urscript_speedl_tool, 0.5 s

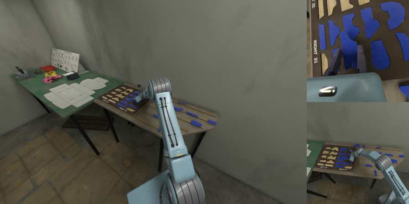R -148 556 775, -67 59 46, 57 0 82, 40. Head -26 38. Camera 619, 0 62 79, 100 0 0

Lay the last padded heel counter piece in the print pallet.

speedl(in_tool([0.144, -0.082, 0.197, -0.01, -0.02, 0.00]), a=5)
rq_move(125)
set_head([0.00, 0.00])
